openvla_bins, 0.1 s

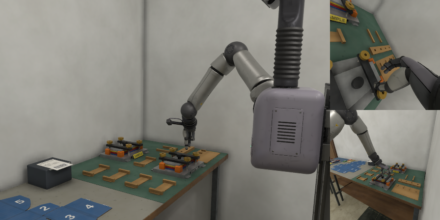R 100 162 1360, -2 99 15, 17 -14 98, 36, tips 12 15 105, 20 63 105, 5 63 105, -8 34 55. Base. Camera 1307, 2 -99 -15

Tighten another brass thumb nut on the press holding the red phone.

124 128 130 129 93 123 114 128 128 128 128 128 128 128 128 128 128 128 128 128 128 128
